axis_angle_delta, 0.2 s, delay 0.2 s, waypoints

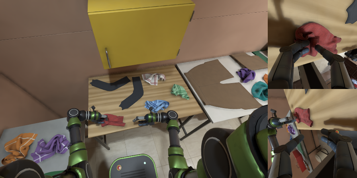R 383 -81 867, 13 76 -64, -11 -63 -77, 46, tips 0 -32 146, 12 31 147, -12 31 147. L 454 166 813, 3 -42 -91, 7 -90 42, 14, tips 0 15 145, 12 -16 146, -12 -16 146. Base. Head -9 54. Camera 104 -11 1678, 57 -9 -81, -15 -99 0

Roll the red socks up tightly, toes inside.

right position: 0.1 0.0 0.0; rotation: -0.58 -0.66 0.49 0.3; gripper: 4.6; thumb: 0.0 0.0 0.0; index: 0.0 0.1 0.0; middle: 0.0 0.1 -0.1
left position: 0.0 0.6 -0.1; rotation: -1.00 -0.07 0.00 11.5; gripper: 0.0; thumb: 0.0 -1.5 -0.6; index: 0.0 1.1 -0.3; middle: 0.0 1.1 -0.3
base: 0.0 0.0 0.0
head: 0.0 -0.1
